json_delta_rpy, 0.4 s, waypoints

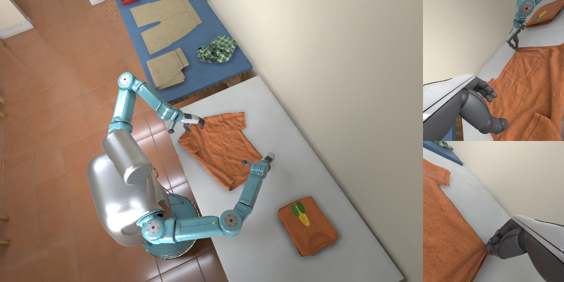R 717 -143 826, 5 11 -99, 94 33 9, 0, tips 10 45 124, 21 46 124, 3 53 127. L 463 175 962, 0 0 -100, -97 26 0, 51, tips 15 -14 124, 21 -80 126, 4 -80 125. Base. Camera 347 -535 2118, 12 46 -88, 87 -47 -12

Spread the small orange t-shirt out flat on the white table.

{"right": {"grip": 0.36, "thumb": {"thumb_x": 7.0, "thumb_y": -25.0, "thumb_z": 0.4}, "index": {"index_x": -0.1, "index_y": 25.7, "index_z": 1.0}, "middle": {"middle_x": 0.8, "middle_y": 18.5, "middle_z": -1.9}}, "left": {"position": {"x": 0.0, "y": -0.3, "z": 0.0}, "rotation": {"roll": 0.1, "pitch": 0.0, "yaw": 0.0}, "thumb": {"thumb_x": 0.1, "thumb_y": 0.3, "thumb_z": 0.0}, "index": {"index_x": 0.0, "index_y": -0.2, "index_z": 0.0}, "middle": {"middle_x": 0.0, "middle_y": 0.3, "middle_z": 0.0}}}
